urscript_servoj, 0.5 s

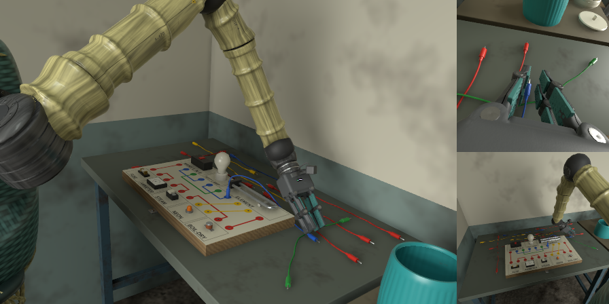R joints 126 5 -18 102 -50 -48 -31, 633 -570 50, -34 -65 -68, -85 52 -7, 20. Torso joints 578. Base. Camera -309 -840 566, 82 47 -33, 51 -86 5
servoj([2.1970, 0.0904, -0.3103, 1.7829, -0.8691, -0.8445, -0.5334])
rq_move(208)
set_torso([0.578])
set_base([0.000, 0.000, 0.0000])

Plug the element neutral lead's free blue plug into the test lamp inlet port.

servoj([2.1738, 0.1467, -0.2765, 1.7449, -0.8666, -0.8492, -0.6295])
set_base([0.000, 0.000, -0.0002])
